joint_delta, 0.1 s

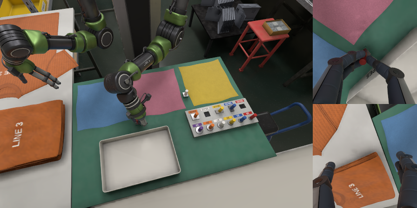R joints 46 -7 134 -36 -104 -132, 258 -498 148, 0 0 -100, 34 94 0, 126, tips 0 -75 146, 12 74 147, -12 74 147. L joints -47 21 82 -38 -93 -107, 488 -118 52, -2 -2 -100, 85 53 -3, 2, tips 0 10 145, 12 -7 146, -12 -11 147. Torso joints 630. Base. Camera 758 -100 707, -45 11 -89, 23 97 0

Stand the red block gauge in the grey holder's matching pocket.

L500501512499490492498t500491496i500505497m500510496 B500500500
